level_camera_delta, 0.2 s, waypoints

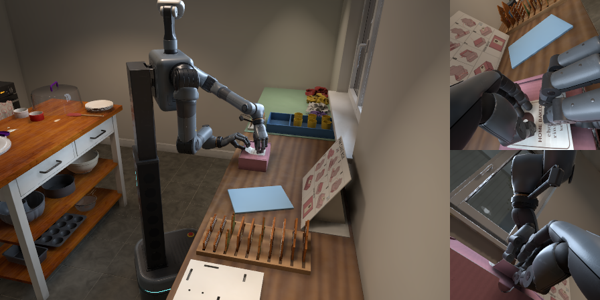R 134 792 1689, 85 47 -22, 45 -88 -14, 15, tips 17 30 124, 25 62 125, 6 62 125, -14 63 120. L 197 805 1671, -1 100 1, -29 -1 96, 17, tips 16 -31 123, 25 -65 125, 6 -63 125, -13 -40 67. Base. Camera 891, 1 44 90, 100 -2 0

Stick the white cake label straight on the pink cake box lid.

R493499503500500500498t500502500i500500500m500500500r500500500 L498509504502500501499t500500500i500504500m500498502r500500500
